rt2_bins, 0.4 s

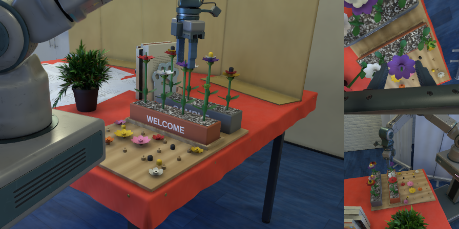R 587 -124 239, 0 0 -100, -61 -79 0, 53. Base. Camera -351 -485 442, 86 37 -34, 40 -91 4

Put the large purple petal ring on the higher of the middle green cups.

0 128 128 126 128 128 129 136 128 128 128
